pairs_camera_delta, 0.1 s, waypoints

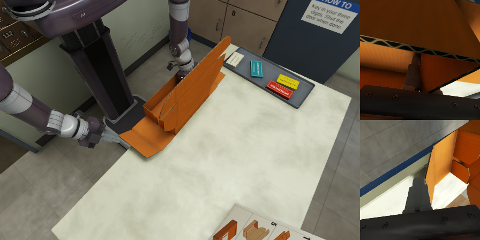R -241 71 723, 65 29 71, 52 -85 -12, 0. L 74 -143 895, 35 67 65, 59 -70 40, 8. Base. Camera 1519, -1 -51 -86

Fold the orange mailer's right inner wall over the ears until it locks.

R: position x=+21 y=-19 z=-19 rotation rx=+0.8 ry=+0.3 rz=-1.3 | L: position x=-2 y=+4 z=+8 rotation rx=-0.1 ry=+0.2 rz=+0.0 grip=-2 | base forward=+0 left=+0 turn_left=+0.0
